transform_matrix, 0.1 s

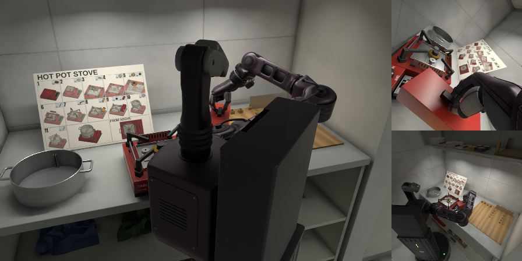R 242 -465 168, 4 1 -100, 91 42 4, 9, tips 12 28 105, 20 50 105, 5 50 106, -9 35 47, -18 35 43. Base. Camera -246 460 643, 47 -74 -47, -84 -54 1
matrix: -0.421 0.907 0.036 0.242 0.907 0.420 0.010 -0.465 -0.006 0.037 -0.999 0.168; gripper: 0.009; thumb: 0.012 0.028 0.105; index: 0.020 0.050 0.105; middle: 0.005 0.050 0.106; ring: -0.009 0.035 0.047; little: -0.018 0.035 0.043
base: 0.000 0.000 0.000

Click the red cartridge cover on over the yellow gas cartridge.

matrix: -0.633 0.774 0.030 0.257 0.775 0.632 0.028 -0.427 0.002 0.041 -0.999 0.156; gripper: 0.000; thumb: 0.014 0.041 0.100; index: 0.018 0.042 0.103; middle: 0.005 0.043 0.102; ring: -0.008 0.035 0.047
